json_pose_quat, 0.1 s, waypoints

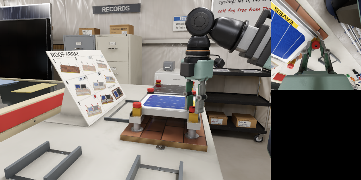R 0 441 992, 0 0 -100, -56 -83 0, 25. Base. Camera -542 378 1157, 89 41 -22, 42 -91 0
{"arm": {"position": [0.000, 0.441, 0.992], "rotation": [0.002, 0.956, -0.293, 0.000], "gripper": 0.025}, "base": [0.000, 0.000, 0.000]}

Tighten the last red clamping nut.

{"arm": {"position": [0.000, 0.442, 0.993], "rotation": [0.002, 0.816, -0.578, -0.001], "gripper": 0.019}}
